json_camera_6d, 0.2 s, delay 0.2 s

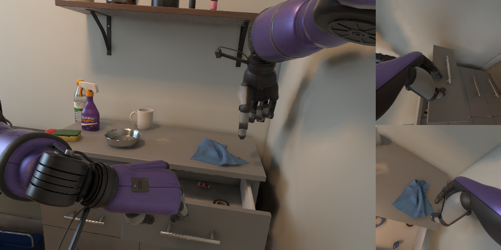R 207 24 912, -15 98 9, 31 -4 95, 23, tips 26 47 218, 36 116 220, 3 76 130, -17 70 116, -37 68 104. L -73 258 693, 3 56 83, -98 17 -9, 23, tips 26 -47 217, 35 -116 220, 3 -76 130, -17 -70 115, -37 -68 104. Camera 553, 8 -95 -29
{"right": {"position": [0.207, 0.024, 0.912], "rotation": [-0.939, -0.173, 0.299, 0.309, -0.038, 0.950], "gripper": 0.023, "thumb": [0.026, 0.047, 0.218], "index": [0.036, 0.116, 0.220], "middle": [0.003, 0.076, 0.130], "ring": [-0.017, 0.070, 0.116], "little": [-0.037, 0.068, 0.104]}, "left": {"position": [-0.073, 0.258, 0.693], "rotation": [0.191, 0.813, -0.550, -0.981, 0.173, -0.085], "gripper": 0.023, "thumb": [0.026, -0.047, 0.217], "index": [0.035, -0.116, 0.220], "middle": [0.003, -0.076, 0.130], "ring": [-0.017, -0.070, 0.115], "little": [-0.037, -0.068, 0.104]}}

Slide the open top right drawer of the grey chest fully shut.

{"right": {"position": [0.206, 0.024, 0.913], "rotation": [-0.939, -0.173, 0.299, 0.310, -0.038, 0.950], "gripper": 0.023, "thumb": [0.026, 0.047, 0.218], "index": [0.035, 0.117, 0.220], "middle": [0.002, 0.077, 0.130], "ring": [-0.017, 0.070, 0.115], "little": [-0.037, 0.068, 0.104]}, "left": {"position": [-0.073, 0.258, 0.692], "rotation": [0.191, 0.813, -0.550, -0.981, 0.173, -0.086], "gripper": 0.023, "thumb": [0.026, -0.047, 0.217], "index": [0.034, -0.117, 0.220], "middle": [0.002, -0.077, 0.130], "ring": [-0.017, -0.071, 0.114], "little": [-0.037, -0.068, 0.104]}}
